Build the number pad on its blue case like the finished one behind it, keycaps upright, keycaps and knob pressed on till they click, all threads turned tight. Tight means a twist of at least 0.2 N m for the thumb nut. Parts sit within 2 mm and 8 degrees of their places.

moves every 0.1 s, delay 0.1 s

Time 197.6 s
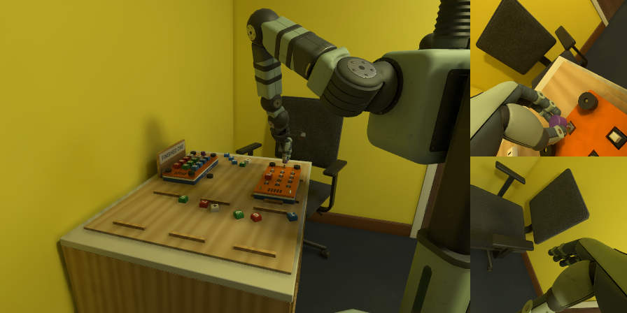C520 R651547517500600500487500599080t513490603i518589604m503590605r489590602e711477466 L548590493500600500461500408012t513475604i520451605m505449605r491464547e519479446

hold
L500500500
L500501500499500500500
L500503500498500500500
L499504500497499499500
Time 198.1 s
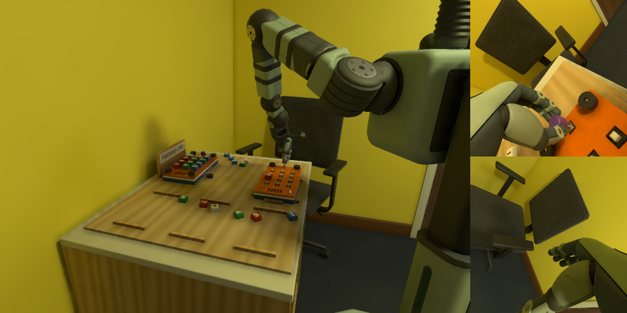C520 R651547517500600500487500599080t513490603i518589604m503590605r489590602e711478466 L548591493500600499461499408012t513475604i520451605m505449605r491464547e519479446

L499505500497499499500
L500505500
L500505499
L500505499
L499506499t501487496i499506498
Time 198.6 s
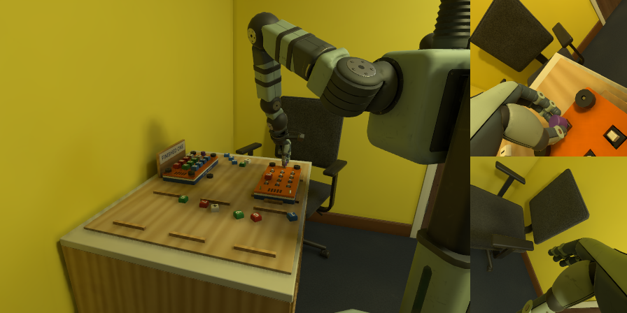C520 R651547517500600500487500599080t513490603i518589604m503590605r489590602e711477466 L548593493501600496462497408012t512475604i520451605m505449605r491464547e519481448

hold
L500501499
Lt502485495i499507498m499507497
Lt502483494i499508497m499508496
hold
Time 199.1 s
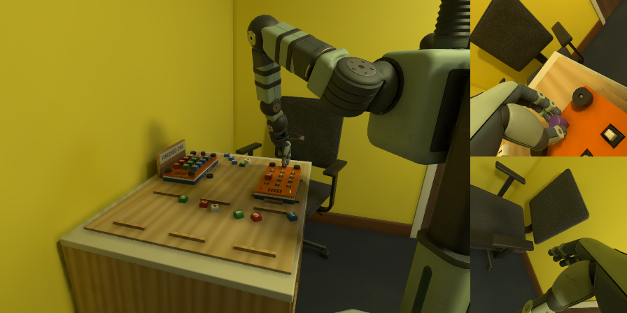C520 R651547517500600500487500599080t513490603i518589604m503590605r489590602e711477466 L548595493501600496462497408012t513475604i520451605m505450605r491464547e519482449

Lt500493498i499503499m500503499
Lt500501500i499499500m501500500
Lm501499500
L499500499t500501500i500499500m500499500
Li500499500m500498500
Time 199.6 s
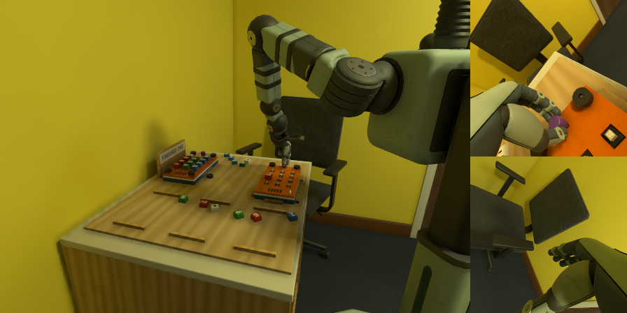C520 R651547517500600500487500599080t513490603i518589604m503590605r489590602e711478466 L548595493501600496462497408015t513477604i520450605m505449605r491464547e519482449

Lt500501500i500497500m500497500
Lt500505500i500493500m500493500r500501501
L500498499t500507500i500489500m500493501r500501504
L501490500497501501500t500504500i500492500r500501504
L502480500494501504500t500501500i500497500r500501505
L498482493495500505500t500499500m500499500r500501504
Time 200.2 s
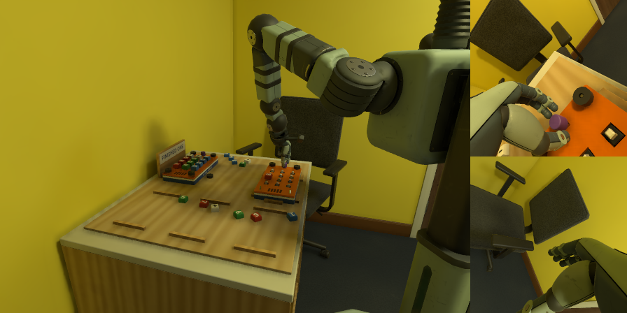C520 R651547517500600500487500599080t513490603i518589604m503590605r489590602e711478466 L548593493501600494461495408030t512483604i520440605m505441605r491465550e520480448

L492492482r500501504
L491501483
L495507492
L498511498
L500512500
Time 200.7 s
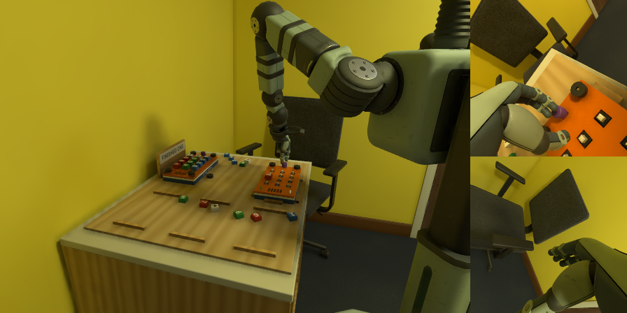C520 R651547517500600500487500599080t513490603i518589604m503590605r489590602e711477466 L545590488496599490461489408029t513482604i520440605m505440605r491466555e521475446

L500512499
L499515497i500496501m500497501
L498514497i501494502m501495502
Li501492503m501493503
L497506495i501490503m501491503
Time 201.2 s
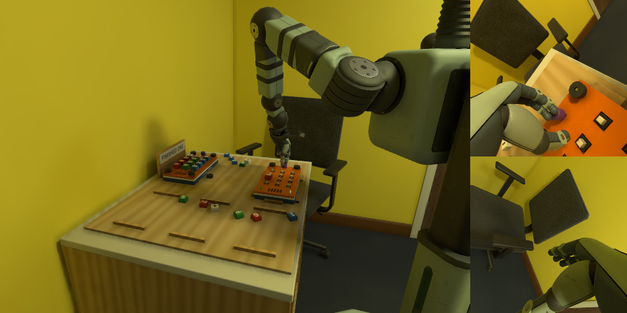C520 R652547517499600500487500599080t513490603i518589604m503590605r489590602e711477466 L546592489497600492461492408023t513482604i519446603m505445603r491466556e520478447

L497497494i501488503m501490503
L498495496i501488503m501491503
Li501491502m500494502
Li501498500m500499500
Li500501500m499501500
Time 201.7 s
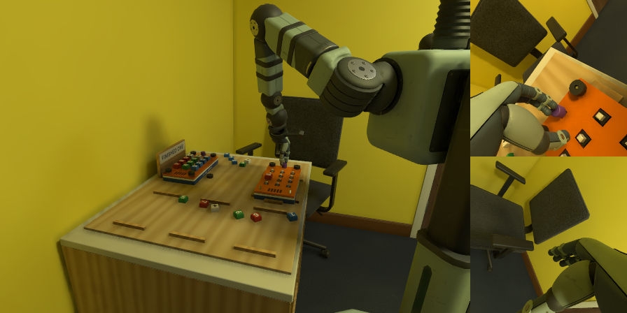C520 R651547518500600500487500599080t513490603i518589604m503590605r489590602e711478466 L545591488496599490461489408033t513482604i520435607m506436606r491466556e521476446

Li500504499m499503499
Li499505499m500503499
Lm500503499
L499499500
hold
hold
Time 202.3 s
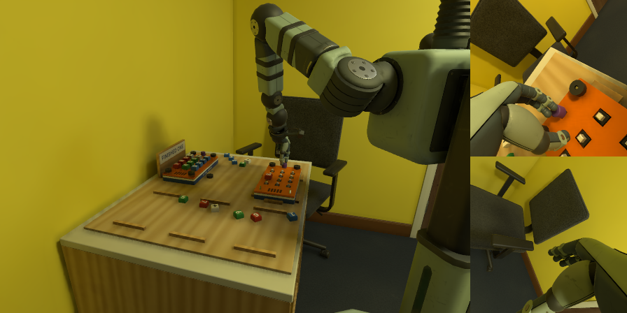C520 R651547517500600500487500599080t513490603i518589604m503590605r489590602e711477466 L545591488496599490461489408030t513482604i520440605m505440605r491466556e521476446

L500494499t500501500i500499500m500498500
L498489501500498500500
L489493511501490500500
L479500523502480499500i500499500
L472505533502468499500
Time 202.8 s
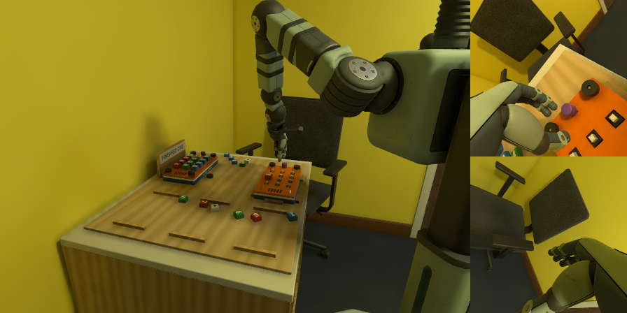C520 R651547517499600500487500599080t513490603i518589604m503590605r489590602e711477466 L542588492497599490471490405032t512483604i520439605m505438605r491466556e521474445

L468506537503459500500
L469505537504454500500
L470504535504453500500
L469504536503453502500
L469505537503455502500
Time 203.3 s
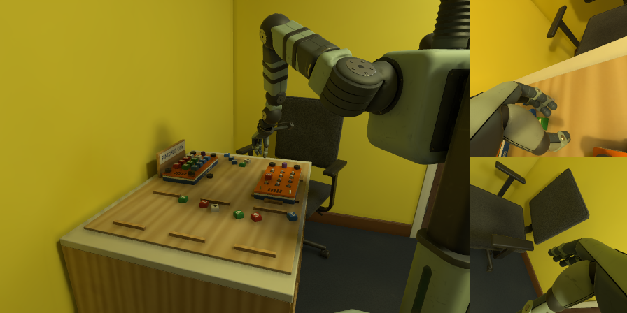C520 R651547517500600500487500599080t513490603i518589604m503590605r489590602e711477466 L525591512503600496548495412032t512483604i520438605m505438605r491466556e528481454

L471505535503463502500
L475504529502473502500
L485502515501485501500
L495500504
hold
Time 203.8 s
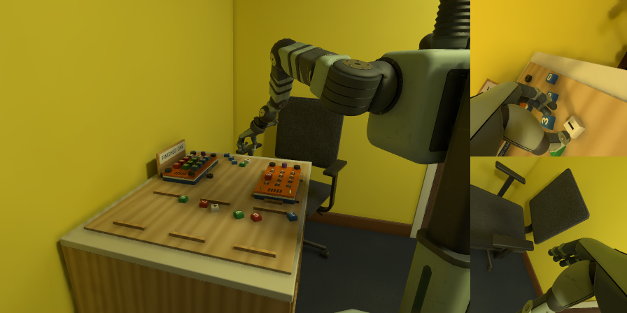C520 R651547518500600500487500599080t513490603i518589604m503590605r489590602e711477466 L513594527501600500585500447032t512483604i520438605m505438605r491466556e537495464

L500499498
hold
hold
L500507499
L500514498
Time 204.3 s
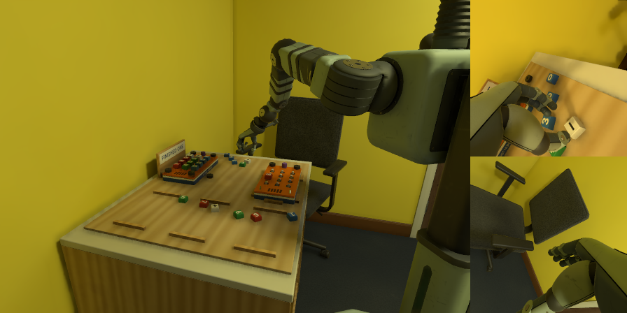C520 R651547517499600500487500599080t513490603i518589604m503590605r489590602e711477466 L513594527500600500585500447032t512483604i520438605m505438605r491466556e537495464

L499517498500500501500
L499515499
L500513499
L500510499500500500500
L500506498
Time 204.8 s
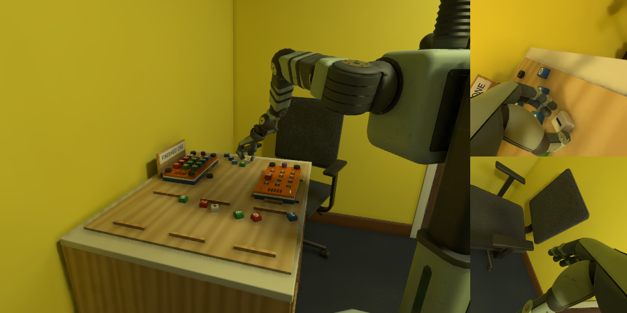C520 R651547517500600500487500599080t513490603i518589604m503590605r489590602e711477466 L513602526499600500585500447032t512483604i520438605m505438605r491466556e538502466

hold
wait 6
Lt500497500i500504500m500503500
Lt500495500i500505500m500505500
Li500505500m500505500
Lt500496500i500505500m500505500
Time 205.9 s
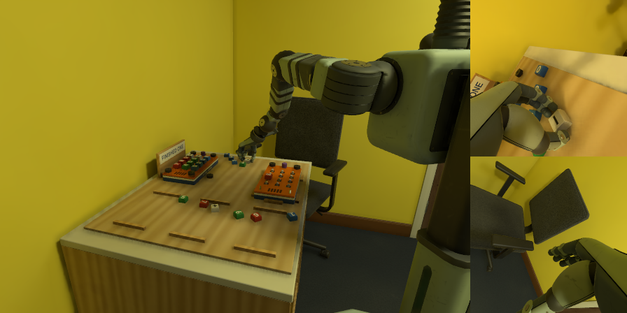C520 R651547517500600500487500599080t513490603i518589604m503590605r489590602e711477466 L513603526499600500585500447027t513480604i520441605m505440605r491466556e538503466

Lt500497500i500505500m500505500
Lt500499500i500506500m500505500
Lt500497499i500502499m500501499
Lt501489497i499504498m500503498r500500498
Lt502481494i499507497m500506497
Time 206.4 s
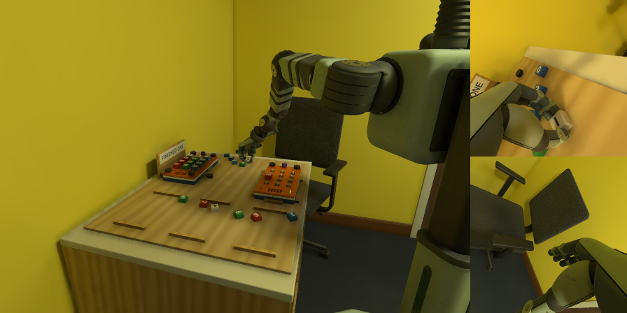C520 R651547517500600500487500599080t513490603i518589604m503590605r489590602e711477466 L513603526499600500585500447020t512479605i520447606m505446605r491466556e538503466

L499497498t502480494i499509497m499508497r500500497
L501486495500501500500i499510497m499509497
L504474490500504500500r500500498
L510472478500516500500r500500498
L516478465500529500500r500500498e476457476
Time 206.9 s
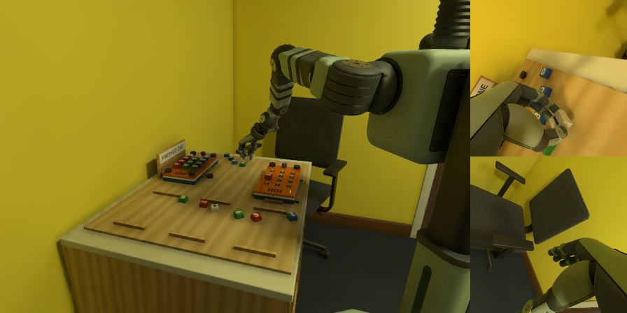C520 R651547518500600500487500599080t513490603i518589604m503590605r489590602e711477466 L514598525499600500583501444017t513476604i520446605m505446605r491466552e537497464

L519485458500537500500e471463472
L520490457500541500500r500499498
L519493458500542500500
L519494459500543500500
L520494458500542500500r500499498
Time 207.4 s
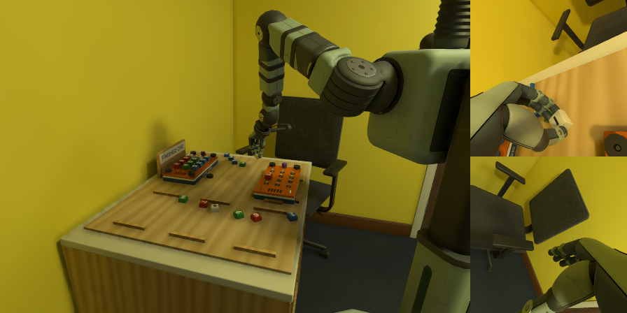C520 R651547517500600500487500599080t513490603i518589604m503590605r489590602e711477466 L524590504499600500530500405017t513476604i520446605m505446605r491466549e523478449

L520495458500539500500e473497473
L517502464500529500500e479503482
L512508472500519500500e487508492
L507507484499510500500e494507498
hold
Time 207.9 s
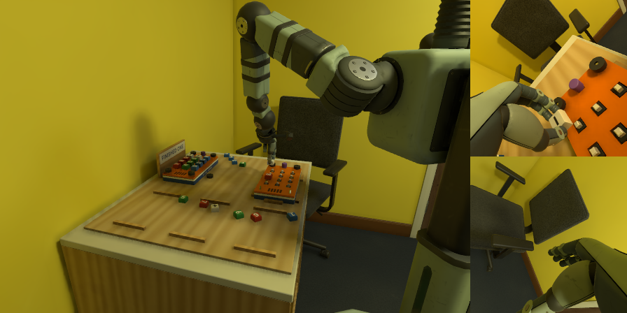C520 R651547517500600500487500599080t513490603i518589604m503590605r489590602e711477466 L534589485500600501471501404017t513476604i520446605m505446605r491465547e511477437

hold
hold
L500500499
L500502500
L500504501498499500500
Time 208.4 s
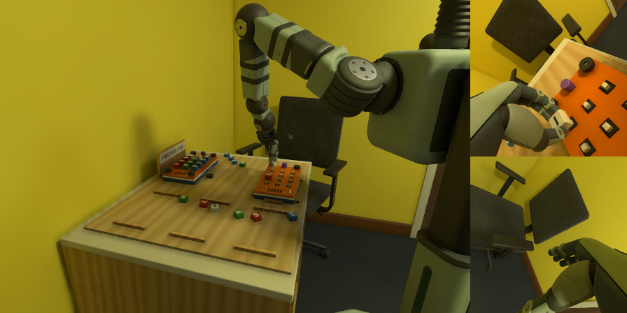C520 R651547517500600500487500599080t513490603i518589604m503590605r489590602e711477466 L534590484500600500468500405017t513476604i520446605m505446605r491465547e511477437

L501505502
L502504501498499501500
L501504500
L500503500
L500503499
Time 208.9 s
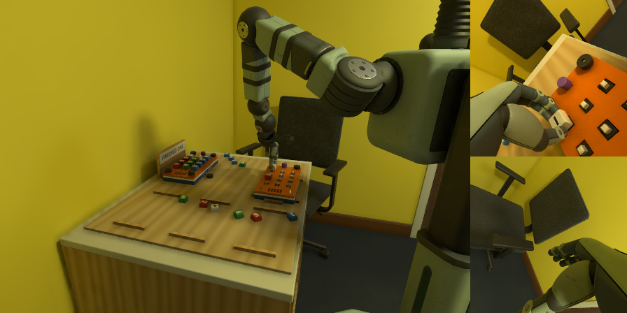C520 R651547517500600500487500599080t513490603i518589604m503590605r489590602e711477466 L535593485499600497470497405017t513476604i520446605m505446605r491465547e512479440

L500503499
L500504499
L500504499
L500503499
hold
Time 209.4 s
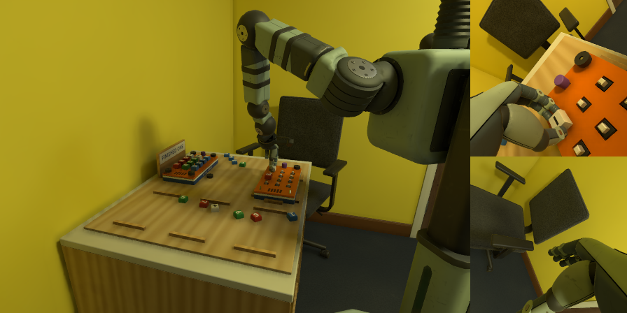C520 R651547517500600500487500599080t513490603i518589604m503590605r489590602e711477466 L535594485499600497470497405017t513476604i520446605m505446605r491465547e512481441

L500500499
hold
L500500499
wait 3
L500505499t503474489i498514495m500513494r500499500
L500510499t503472488i497515495
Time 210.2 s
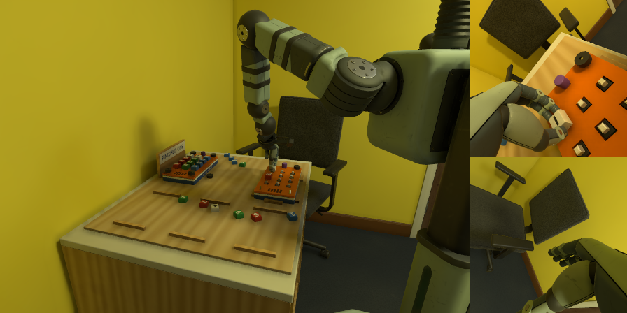C520 R651547517500600500487500599080t513490603i518589604m503590605r489590602e711477466 L535595485499600497470497405017t513476604i520446605m505446605r491465547e512480441

L500512498t503471488
L499513498i498514495
hold
hold
L499506498
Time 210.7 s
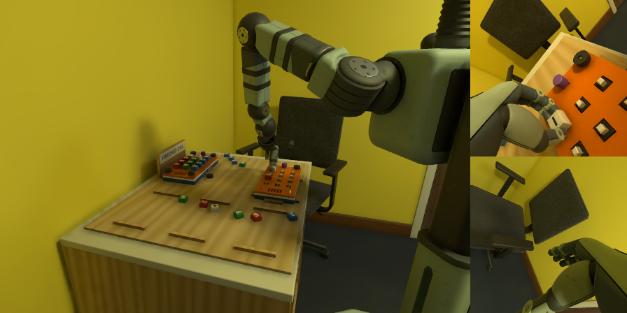C520 R651547517499600500487500599080t513490603i518589604m503590605r489590602e711477466 L535595485499600498470498405017t512477604i520447605m506447604r491464547e512482442

L499501498
L499501498
hold
hold
hold
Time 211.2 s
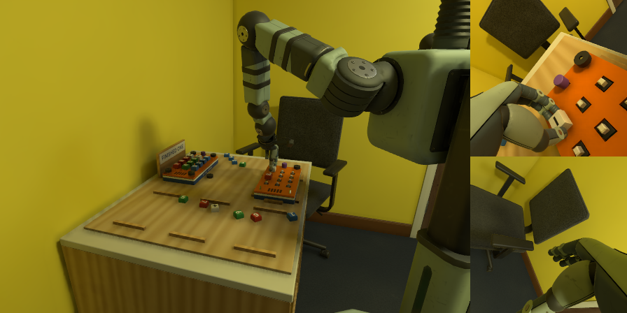C520 R651547517500600500487500599080t513490603i518589604m503590605r489590602e711478466 L535595485499600497470497405017t512477604i520447605m506447604r491464547e512481442

L500501498t502478492i498511496m499510496
L500500499t501492498i499504499m500504499
Lt500501500i500499500m500500499
Lm500499500
Lt500501500i500499500
L500498499i500499500m500499500
L500496499t500502500i500497500m500497500
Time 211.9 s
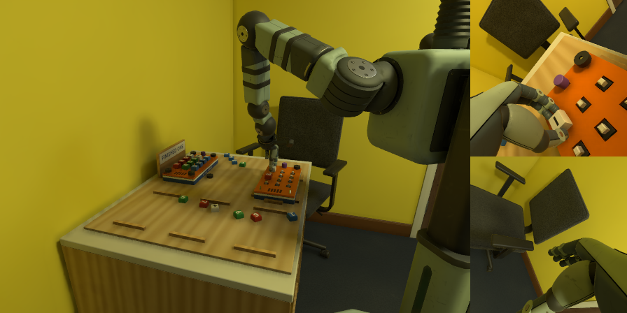C520 R651547517500600500487500599080t513490603i518589604m503590605r489590602e711477466 L535595485499600497470497405021t512479604i520445605m506445605r491464547e512481442

L500495499t500506500i500493500m500493500r500501502
L500492499t500504500i500494500r500501504
L500489499r500501504
L500485499r500501505
L498483498500499500500
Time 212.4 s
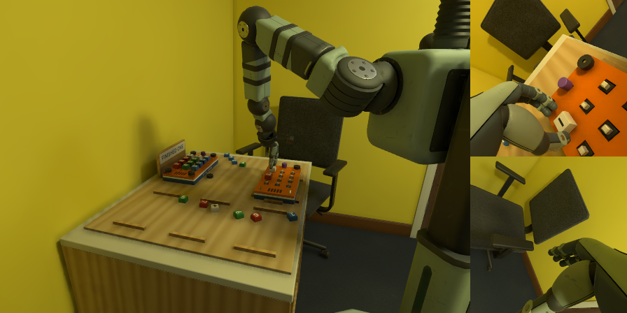C520 R651547517500600500487500599080t513490603i518589604m503590605r489590602e711477466 L535591485499600497470497405032t512483604i520439605m506438605r491465551e513478440

L487490491500495500500r500501503
L473498484500490500500
L461503478501483499500
L454505474501478499500r500500501
L451505472501473500500
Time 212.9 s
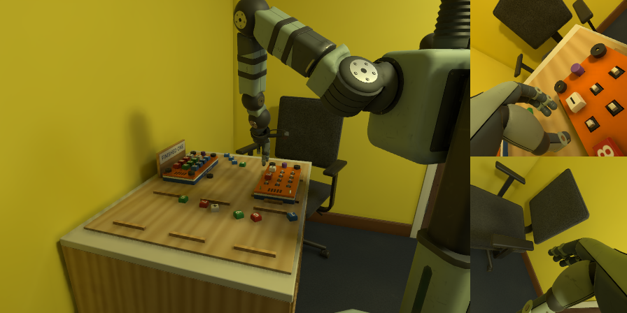C520 R651547517499600500487500599080t513490603i518589604m503590605r489590602e711477466 L524588479500600497485497401033t512484604i520438605m506438605r491466555e508474431

L451504472500469500500
L451504472500467500500
L451504471500465500500
L451504472501465501500
L450504472501465501500
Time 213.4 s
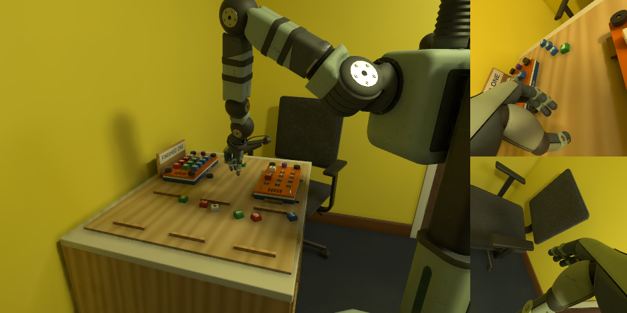C520 R651547517500600500487500599080t513490603i518589604m503590605r489590602e711477466 L498590464502600499541498409033t512484604i520438605m506438605r491466556e502475420

L451504472500466500500e496503496
L451504472500468500500
L452504472500471501500
L454504473500474501500
L460503477500481500500
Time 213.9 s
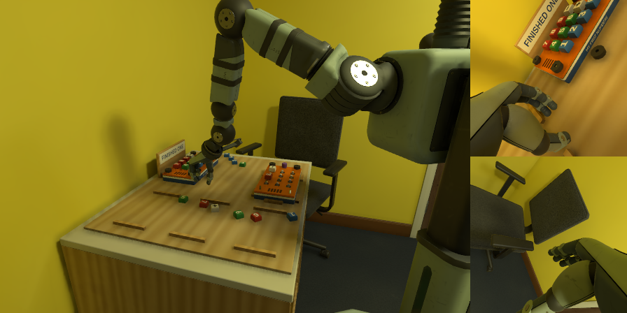C520 R651547517500600500487500599080t513490603i518589604m503590605r489590602e711477466 L471593449501600500586499450033t512484604i520438605m506438605r491466556e499477417

L468502481500487500500
L482501488500493501500
hold
hold
hold
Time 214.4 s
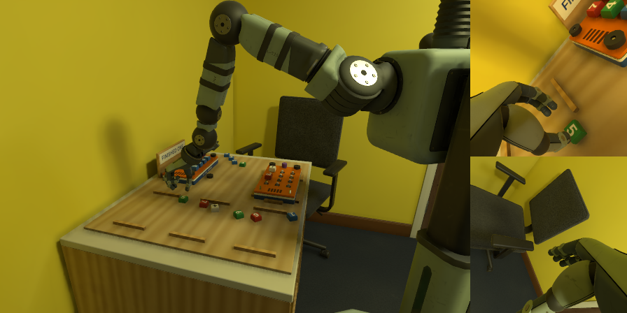C520 R651547517500600500487500599080t513490603i518589604m503590605r489590602e711477466 L457594441500600500595500470033t512484604i520438605m506438605r491466556e497480415

hold
hold
L502499500
hold
hold
hold
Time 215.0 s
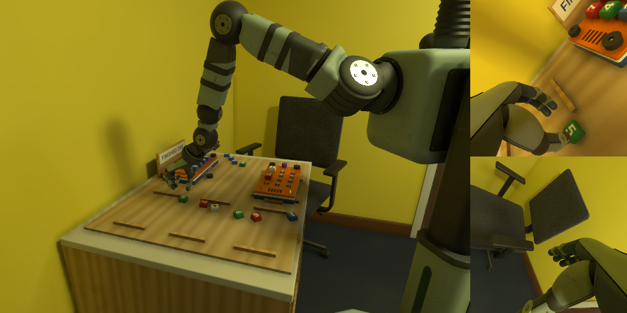C520 R651547517500600500487500599080t513490603i518589604m503590605r489590602e711477466 L457594441500600500595500469033t512484604i520438605m506438605r491466556e497480415

L503505497
L504511495
L504514496
L502513498500499500500
L501511498
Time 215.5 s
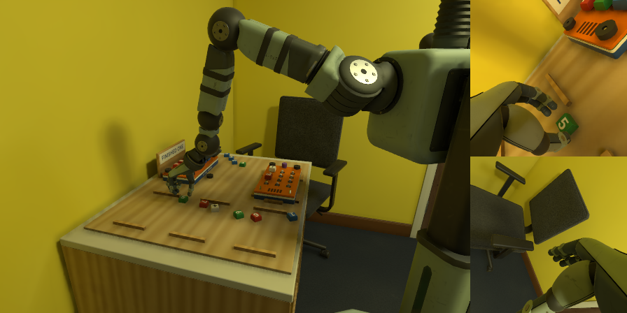C520 R651547517500600500487500599080t513490603i518589604m503590605r489590602e711477466 L459599440500600500595500469033t512484604i520438605m506438605r491466556e496483415

L501509499
hold
hold
L500499499
hold
Lt500498500i500501500m500501500
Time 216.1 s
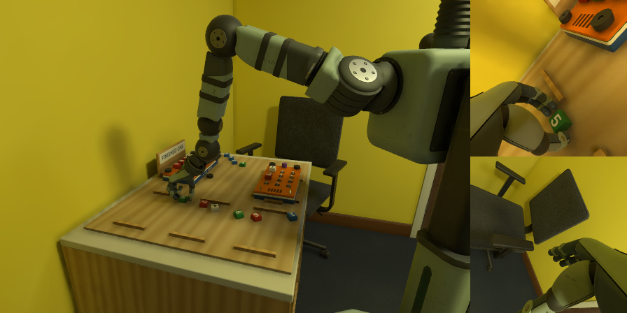C520 R651547517500600500487500599080t513490603i518589604m503590605r489590602e711477466 L459602440500600500595500470033t512483604i520438605m506438605r491466556e494487416

Lt500495500i500504500m500504500
hold
Lt500496500i500504500m500504500
Lt500496500i500504500m500504500
Lt500496500i500504500m500504500
Lt500496500i500504500m500504500
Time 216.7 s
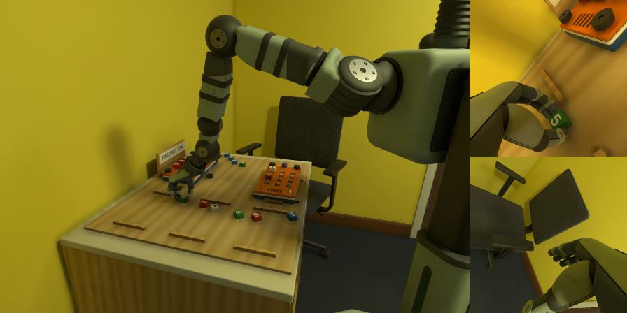C520 R651547517500600500487500599080t513490603i518589604m503590605r489590602e711477466 L459602440500600500595500470021t512478604i520444605m506444605r491466556e494487416

Lt500498499i499501500m499500500
Lt501490497i499504499m499503499r500500498
Lt502483494i499507497m499507497
L503498500500499500500t502481494i499509497m500508497r500500497
L511489502500496500500i499510497m500509497
L521481505500493500500r500500498
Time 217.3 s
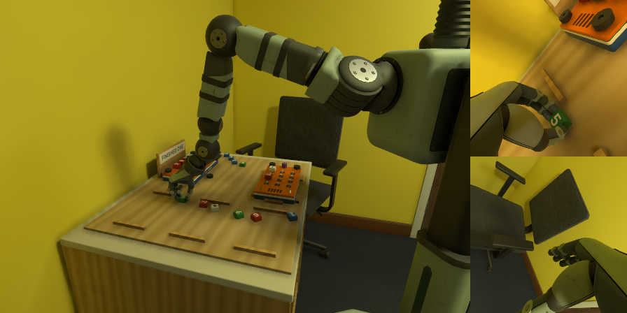C520 R651547517500600500487500599080t513490603i518589604m503590605r489590602e711477466 L459602440500600500596500471017t513475604i520445605m505445605r491466553e494487416

L536480510500486499500r500500498
L548484513500478499500r500500498
L553488514500472500500
L553490514500469500500r500499498
L555490514500466500500
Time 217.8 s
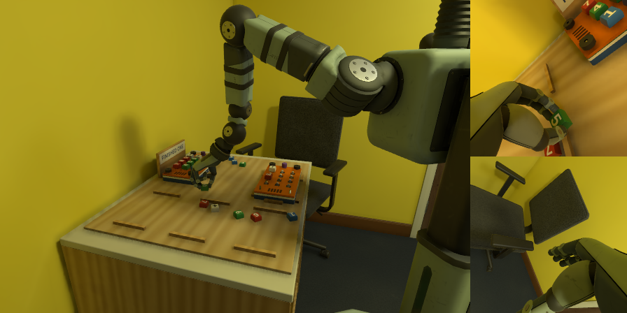C520 R651547517500600500487500599080t513490603i518589604m503590605r489590602e711477466 L478594446501600500600499501017t513475604i520446605m505445605r491466550e504480430

L555490513500463499500
L556489513500462499500r500499498
L555489514500462499500
L555490515500463499500
L555490515500466499500
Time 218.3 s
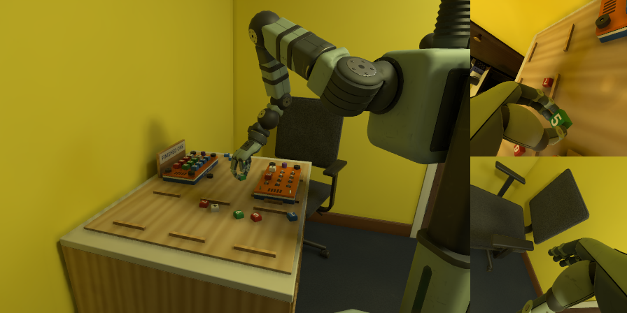C520 R651547517500600500487500599080t513490603i518589604m503590605r489590602e711477466 L508588454500600500578500563017t513475604i520446605m505445605r491464548e521480449

L554491514500470499500
L551495513500474499500
L539507510500481499500
L524518507500489499500
L511515503500495499500
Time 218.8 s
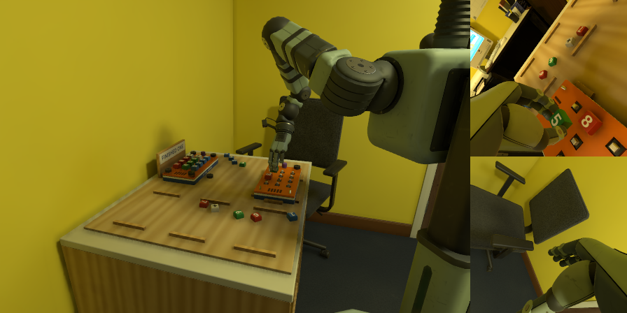C520 R651547517499600500487500599080t513490603i518589604m503590605r489590602e711477466 L535586461499600500536500593017t513475604i520446605m505445605r491464547e530483457

L503506500
hold
hold
hold
hold
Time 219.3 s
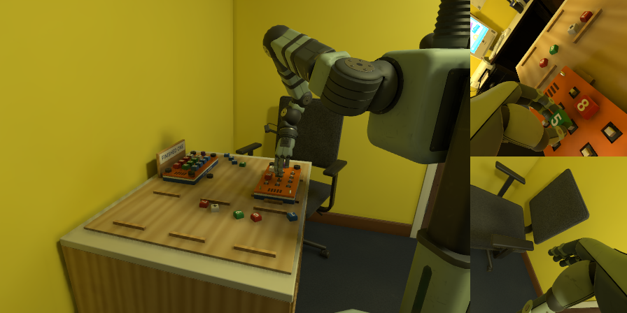C520 R651547517500600500487500599080t513490603i518589604m503590605r489590602e711477466 L538590462500600500532500595017t513475604i520446605m505445605r491464547e531487459

L498500499
hold
L498499499
hold
hold
